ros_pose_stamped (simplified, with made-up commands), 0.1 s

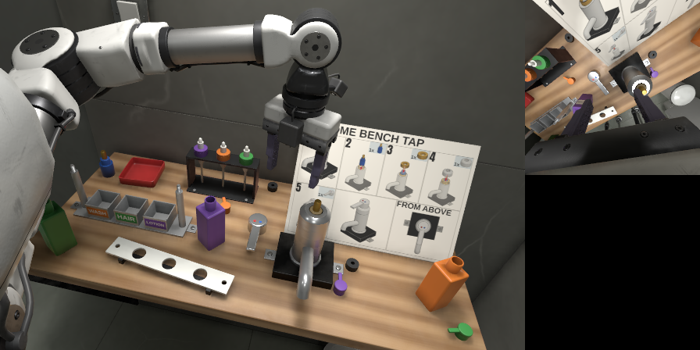R 643 -243 199, 0 0 -100, -33 -94 0, 72. Base. Camera 169 -269 557, 77 13 -62, 22 -97 8
pose: {position: {x: 0.6427, y: -0.2426, z: 0.1990}, orientation: {x: -0.986, y: 0.167, z: -0.002, w: 0.002}}
gripper: {position: 0.0723}
base: {forward: 0.0000, left: 0.0000, turn_left: 0.000}

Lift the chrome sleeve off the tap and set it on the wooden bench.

pose: {position: {x: 0.6210, y: -0.2812, z: 0.1966}, orientation: {x: -0.978, y: 0.210, z: 0.000, w: 0.003}}
gripper: {position: 0.0763}
